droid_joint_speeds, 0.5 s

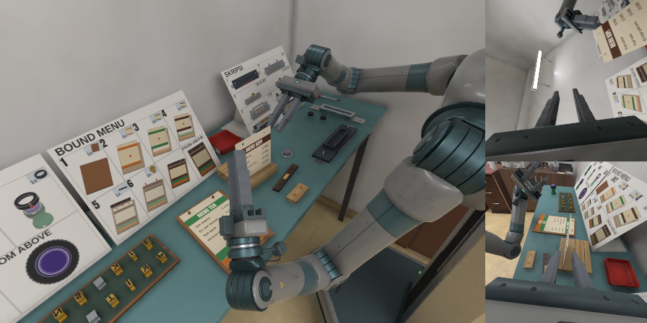R joints 68 17 -58 117 -105 71 9, 518 147 1019, 9 76 -64, 99 -14 -3, 28. L joints 17 8 66 121 -62 87 -149, 430 433 1107, 60 -60 54, 61 -9 -79, 35. Torso joints 641. Base. Camera 124 747 1454, 53 -57 -63, -77 -64 -5

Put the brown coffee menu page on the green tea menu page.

[-0.07, -0.13, -0.10, -0.12, -0.15, -0.06, -0.02, 0.78, 0.00, 0.00, 0.00, 0.00, 0.00, 0.00, 0.00, 0.73, 0.000, 0.000, 0.000, 0.000]
